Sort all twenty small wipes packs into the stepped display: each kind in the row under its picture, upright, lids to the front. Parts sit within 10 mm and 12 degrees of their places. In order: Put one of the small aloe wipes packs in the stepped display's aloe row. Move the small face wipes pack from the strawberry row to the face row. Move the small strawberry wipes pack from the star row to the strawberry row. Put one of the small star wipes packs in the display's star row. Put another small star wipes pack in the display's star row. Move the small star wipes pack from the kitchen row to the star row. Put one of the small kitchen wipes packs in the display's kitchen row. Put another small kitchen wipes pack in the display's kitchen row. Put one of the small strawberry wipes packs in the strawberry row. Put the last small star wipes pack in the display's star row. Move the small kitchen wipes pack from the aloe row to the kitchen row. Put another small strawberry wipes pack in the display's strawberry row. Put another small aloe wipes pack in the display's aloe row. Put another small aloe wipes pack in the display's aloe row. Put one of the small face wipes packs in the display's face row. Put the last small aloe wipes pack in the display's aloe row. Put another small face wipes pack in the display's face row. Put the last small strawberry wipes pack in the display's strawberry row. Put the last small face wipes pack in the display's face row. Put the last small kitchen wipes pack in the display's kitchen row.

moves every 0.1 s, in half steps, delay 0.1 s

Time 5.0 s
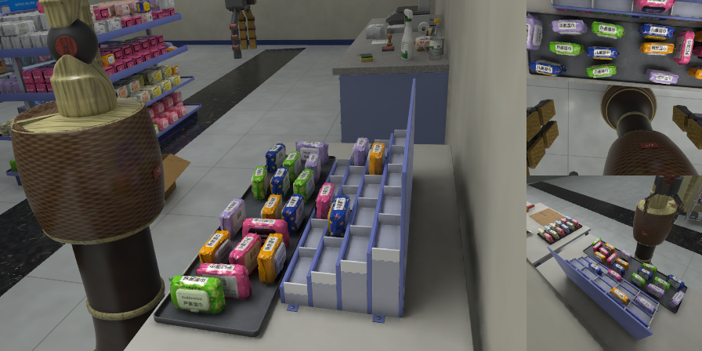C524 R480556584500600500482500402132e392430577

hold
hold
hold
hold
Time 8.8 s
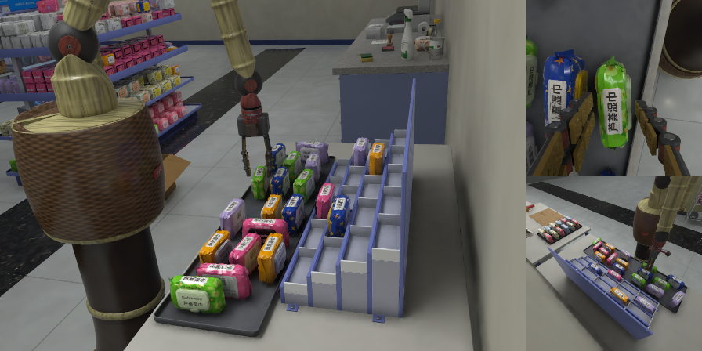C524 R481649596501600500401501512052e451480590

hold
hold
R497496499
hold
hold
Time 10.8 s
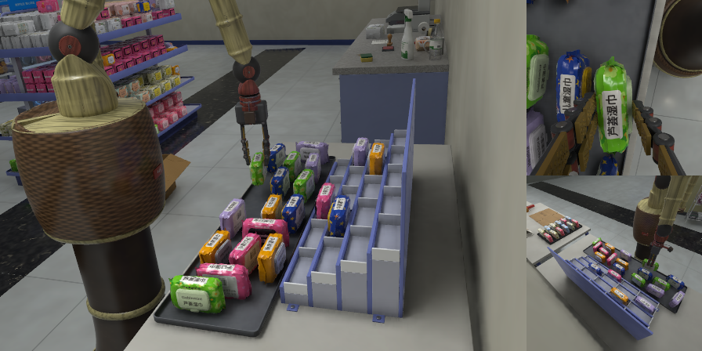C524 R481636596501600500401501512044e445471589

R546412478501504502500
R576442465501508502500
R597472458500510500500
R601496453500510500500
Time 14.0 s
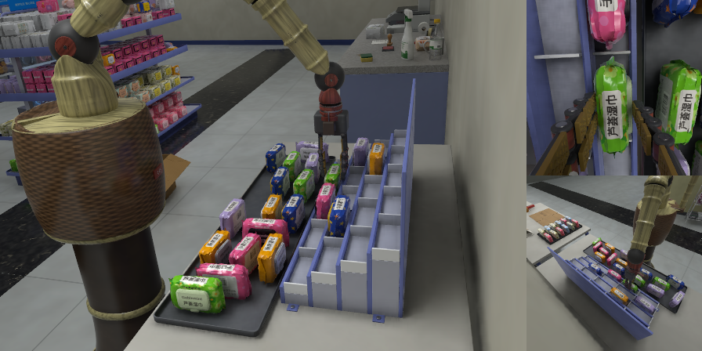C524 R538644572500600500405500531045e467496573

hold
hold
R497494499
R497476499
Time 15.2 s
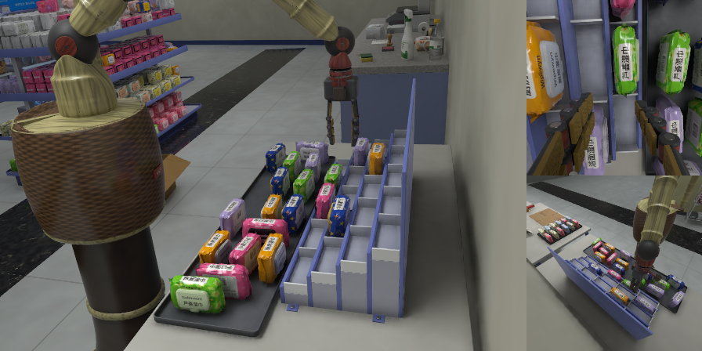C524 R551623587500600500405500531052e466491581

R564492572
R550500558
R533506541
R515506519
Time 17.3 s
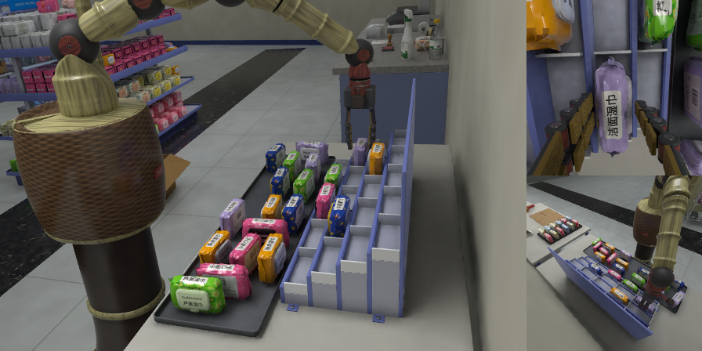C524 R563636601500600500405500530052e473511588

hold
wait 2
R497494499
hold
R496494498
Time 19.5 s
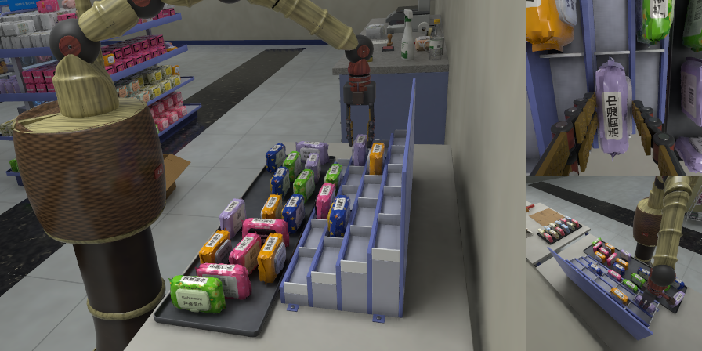C524 R563629601500600500405500530044e472505588

R482398471
R472416444
R462444419
R454472401
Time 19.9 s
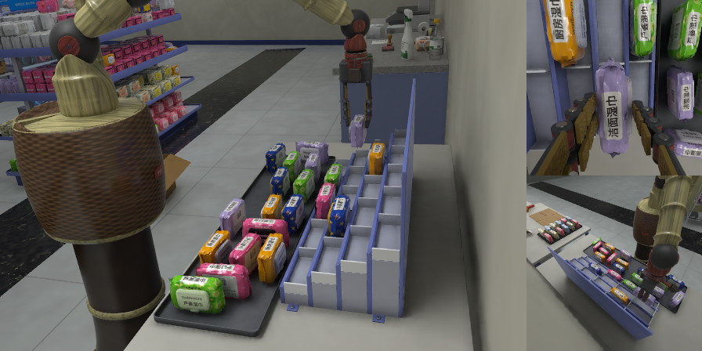C524 R558613591501600500405501530044e466490583

R452488395
R452494397
R450494399
R450494399
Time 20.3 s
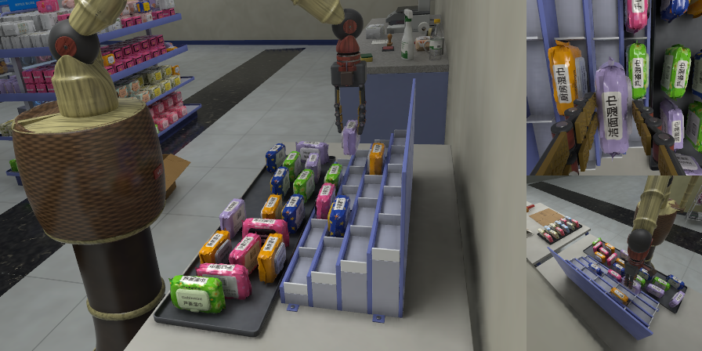C524 R550612572501600500405501530044e462484574

R450494396
R450494396
R450494396
R452494397
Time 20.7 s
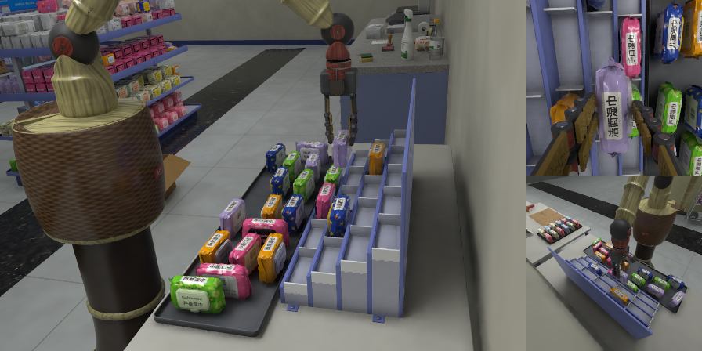C524 R540611551501600500405501530044e457478563

R452496397500502500500
R452494397
R449494397
R450494396
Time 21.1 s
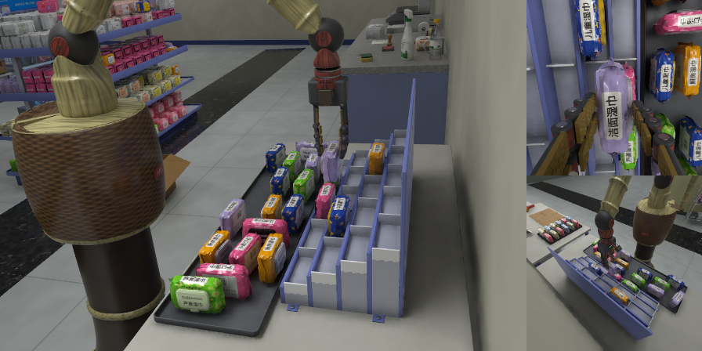C524 R531611530501600501405501531044e452475552

R452496397
R452496397
R450496399
R451494400
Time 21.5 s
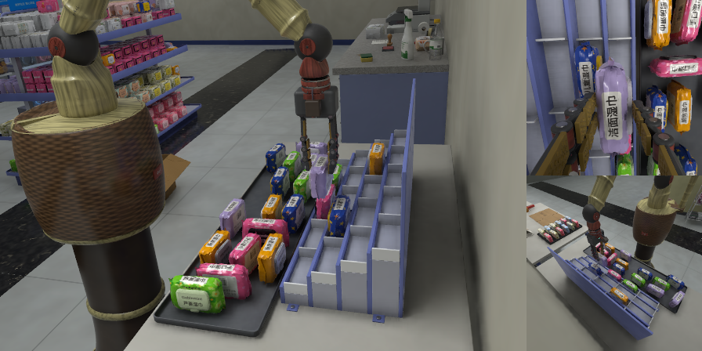C524 R521611508501600501405501531044e447474541

R451494400
R453498399
R452508402
R457528413
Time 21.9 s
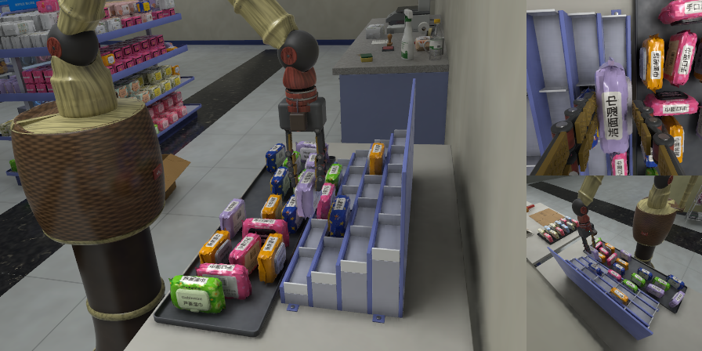C524 R511612487501600501405500531044e442474530

R465556427
R474572452
R487570477
R497546495
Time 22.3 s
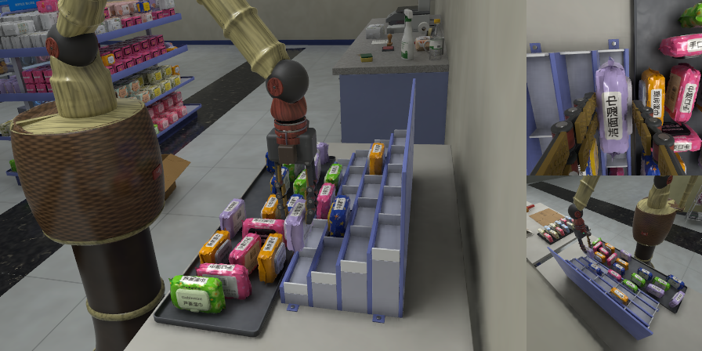C524 R505624473500600501405500531044e441483519

R498518504
hold
hold
hold
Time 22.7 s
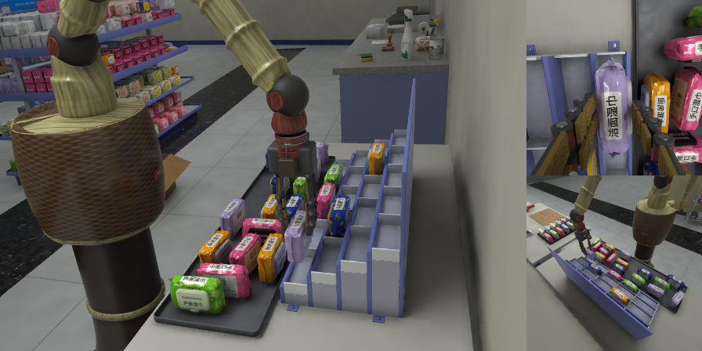C524 R505629473501600500405500531044e443486518

hold
R501496502
R502496506
R502496506
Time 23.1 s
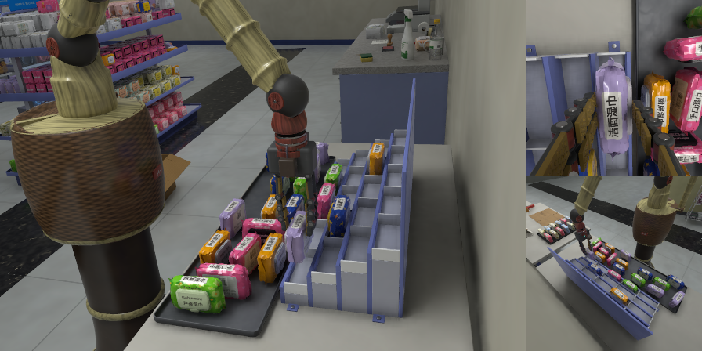C524 R505629472501600500405500531044e443487518

hold
hold
hold
R498514501
R499534503500502500500
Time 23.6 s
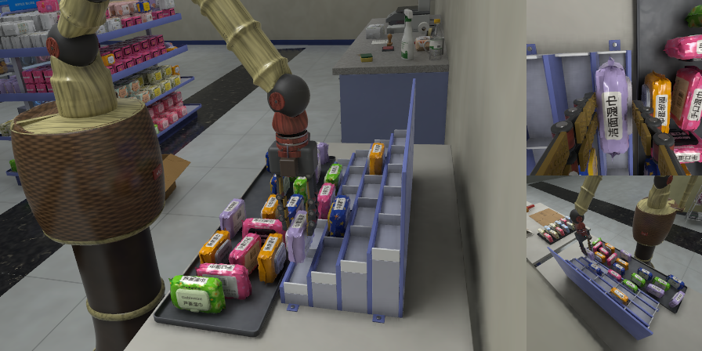C524 R506629473501600500405501531044e443487518

R499552503
R499554503
R498548501
R497536502
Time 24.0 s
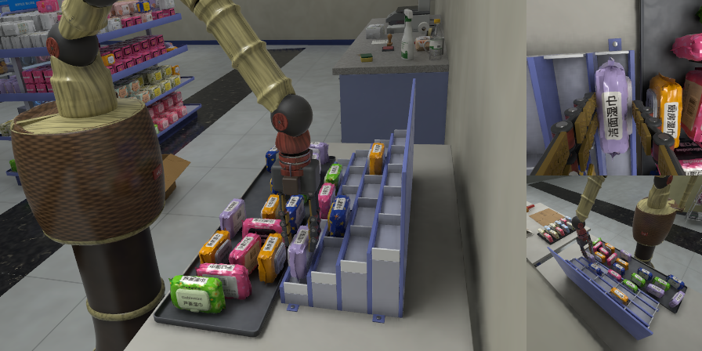C524 R506642473500600501405500531044e446496515

R497516502
hold
hold
hold
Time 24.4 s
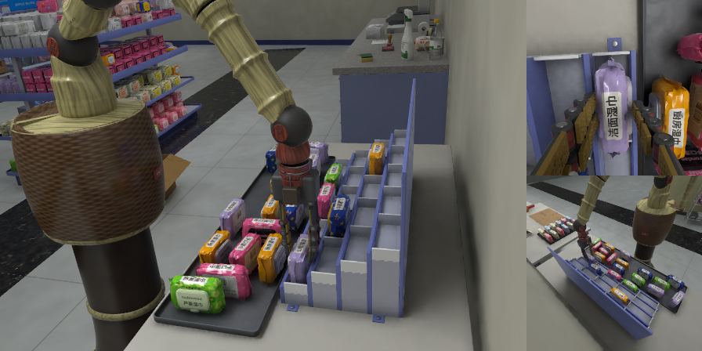C524 R506644473500600500405500531044e447498515

hold
hold
R499496503500500500508
hold
hold
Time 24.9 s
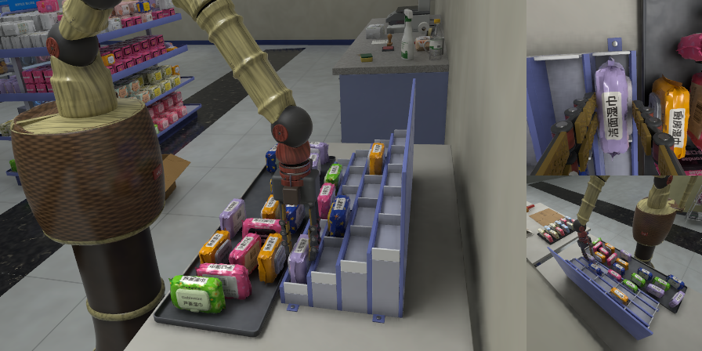C524 R506644473500600500405500531044e447498515

hold
hold
hold
R497486502
R497464502
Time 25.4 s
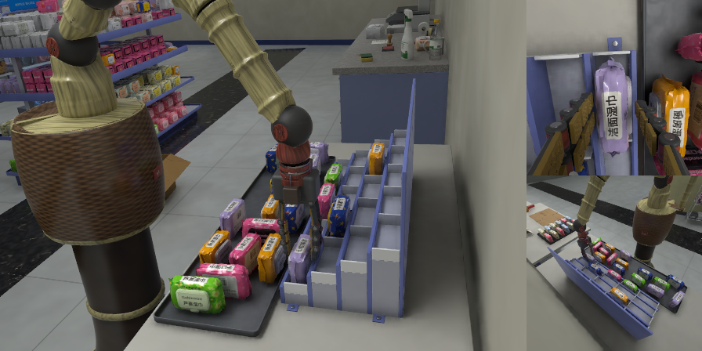C524 R506644473500600500405500531052e447498515

R499436506
R503414515
R509418538
R519436567
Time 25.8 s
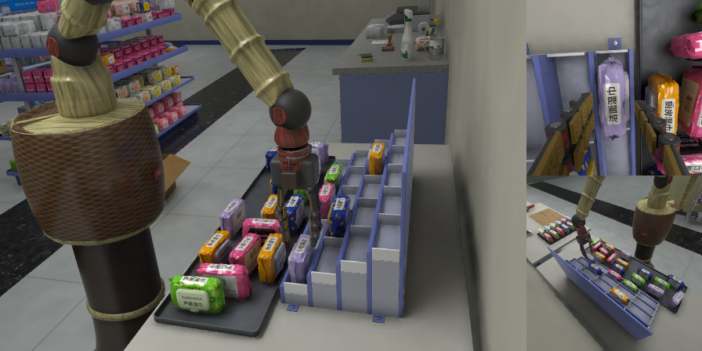C524 R506634474501600500405501531052e444490518

R526464591
R532484599498498501500
R531496602
R531498602
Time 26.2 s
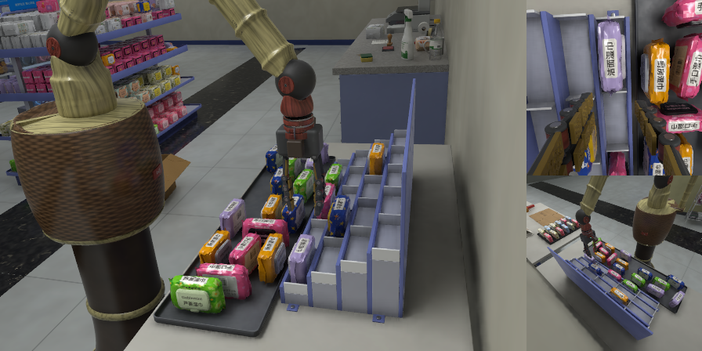C524 R512625492500600499405501531052e447481531

R530498601
R528500602
R530500603503498501500
R531500602
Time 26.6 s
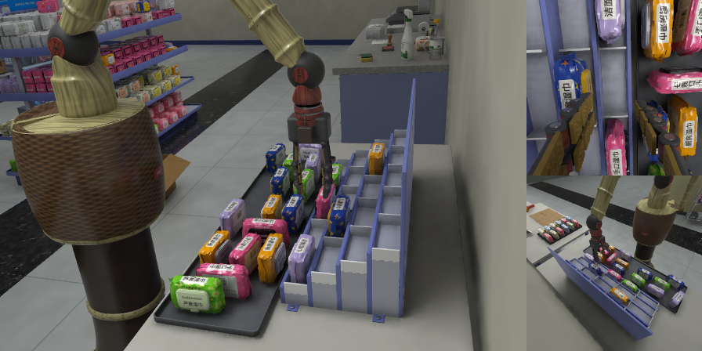C524 R518626511500600499405501531052e450480539

R532506599
R529512599
R523522583
R517530556
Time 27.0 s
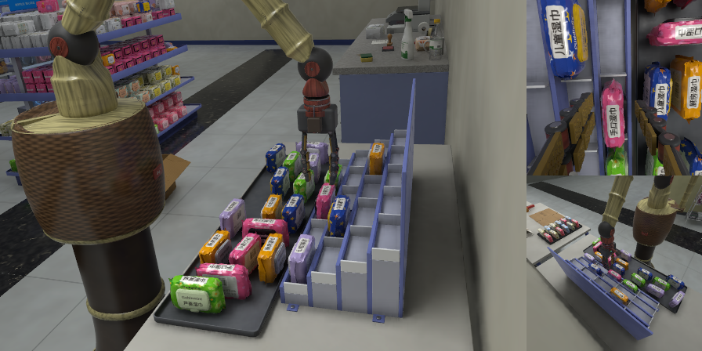C524 R524628532500600500405500530052e455482550

R508530529
R501514509
hold
hold
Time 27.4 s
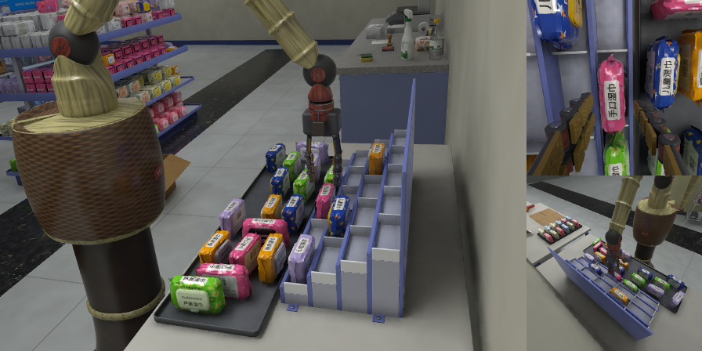C524 R527633540500600500405500530052e458486554

hold
hold
hold
R498498497
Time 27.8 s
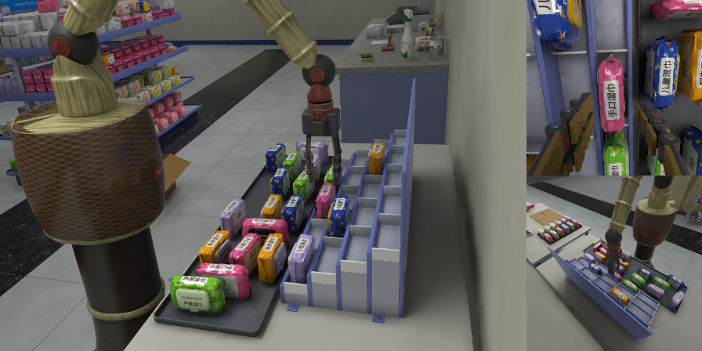C524 R527633540500600500405500530052e458485554

R495496496
hold
hold
hold
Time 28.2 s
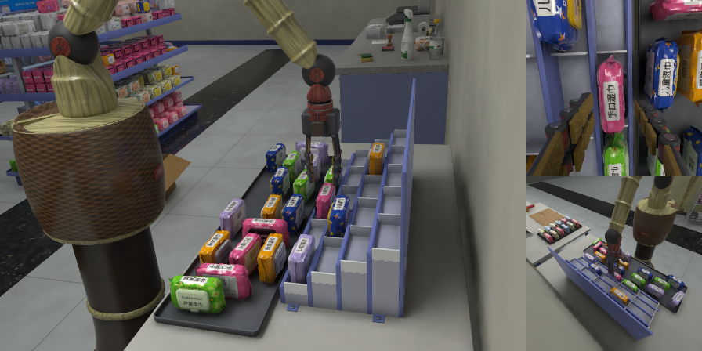C524 R527633540500600500405500530052e457485554

R499514498
R501532497
R499542498
R499540498499500498500
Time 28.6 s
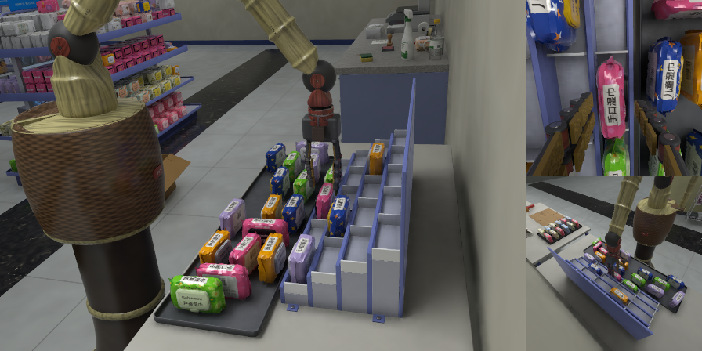C524 R527638539500600500405500530052e459488554

R497532499
R496522501
R497510499
hold
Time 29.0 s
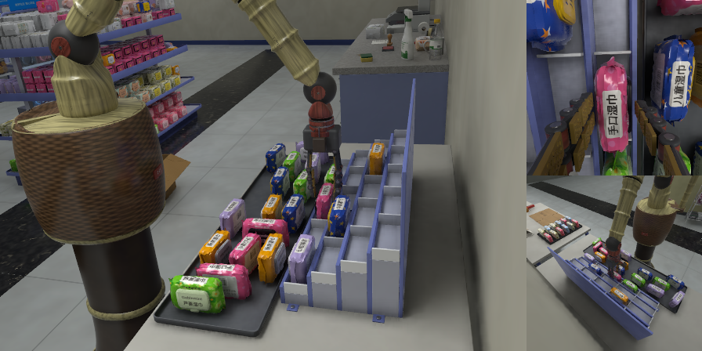C524 R527644539500600500405500530052e461493553

hold
hold
R497496499500500500487
hold
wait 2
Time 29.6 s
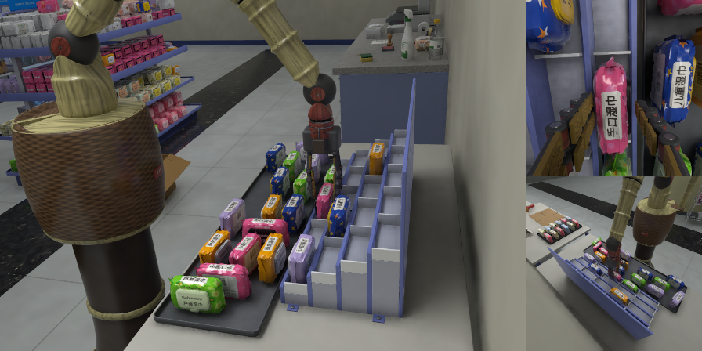C524 R527645539500600500405500530051e461494553

hold
hold
hold
hold
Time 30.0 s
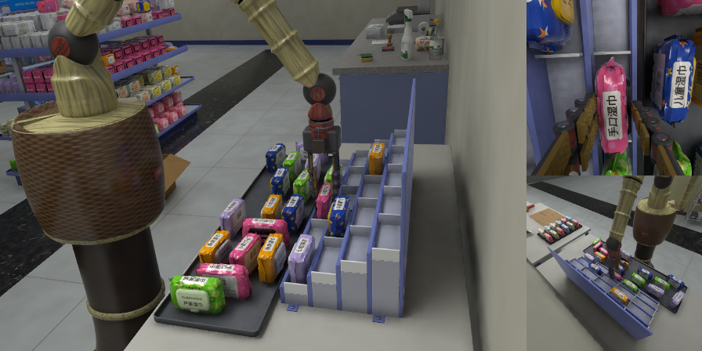C524 R527645539500600500405500530041e461494553

R499492498
R499482498
R499458498
R497428499
R498400501
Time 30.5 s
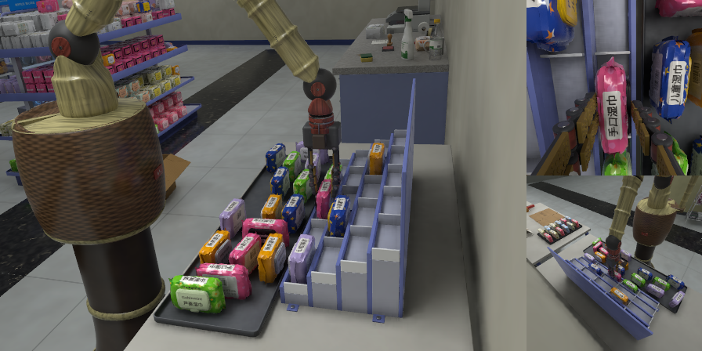C524 R527640539500600500405500530041e460491554

R497386502
R504388517
R512402543
R524424573
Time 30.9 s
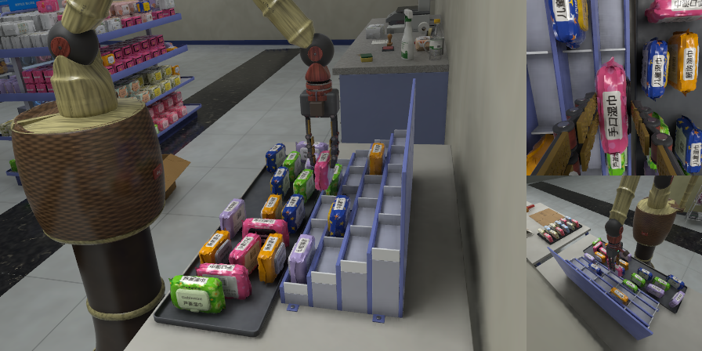C524 R527618542501600500405501530041e453477556

R528450595
R532470607
R533480608
R532482607
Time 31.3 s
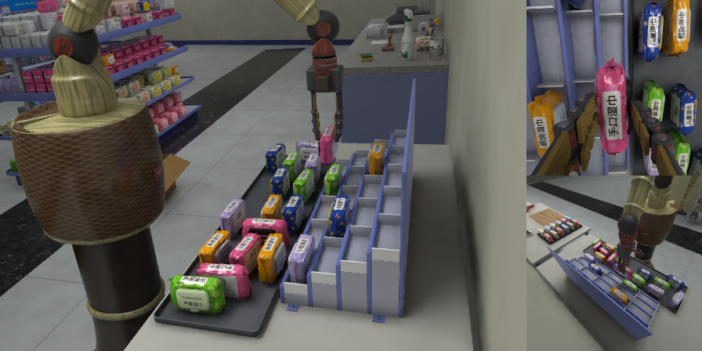C524 R534609561500600499405500530041e452472566

R531482605
R533480606
R532482607502502499500
R531498602
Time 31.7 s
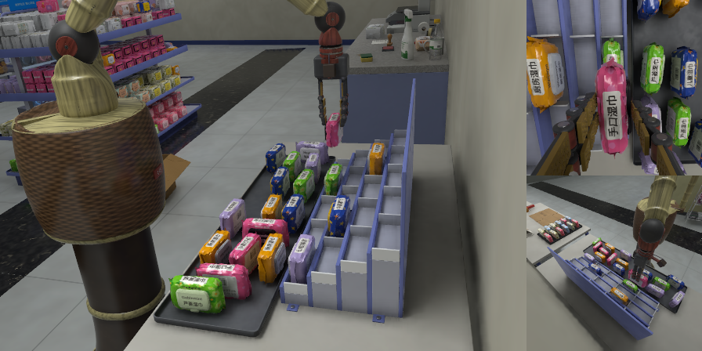C524 R541607584500600499405500530041e455475578

R528524597
R524554578
R517582554
R506590527
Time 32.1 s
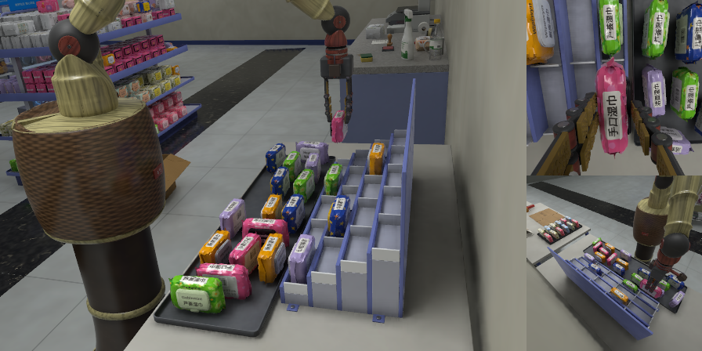C524 R547614603500600499405500531041e460483588

R500578510
R497548499
R496520498
hold
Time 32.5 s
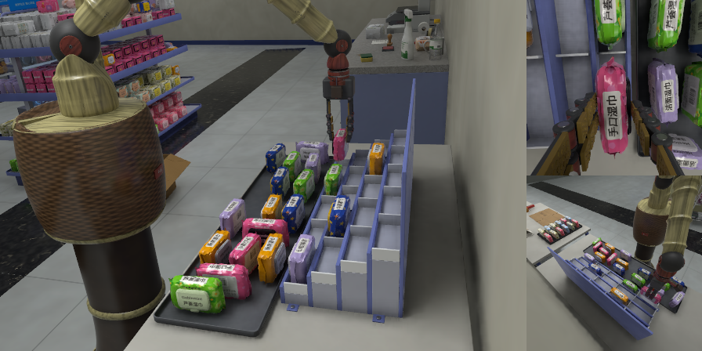C524 R548629605500600500405500531041e465494591

hold
hold
R499516498
R499536498
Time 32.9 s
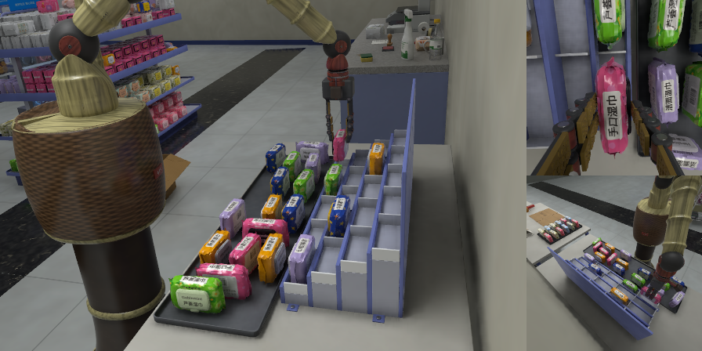C524 R548629606500600500405501531041e465494591

R496554498
R499552498
R496546498
R496534498
